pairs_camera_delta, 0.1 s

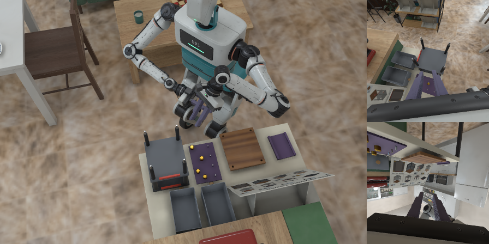R 145 -73 1965, 81 48 -33, 57 -75 32, 31. L 52 -6 1688, -39 70 60, -57 -69 44, 29. Base. Camera 1819, -3 -52 -85

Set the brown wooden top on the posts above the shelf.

R: position x=+10 y=+21 z=+21 rotation rx=+14.0 ry=+8.2 rz=-5.5 grip=-3 | L: position x=+3 y=+0 z=-2 rotation rx=+0.1 ry=+0.0 rz=-0.4 | base forward=+0 left=+0 turn_left=+0.0
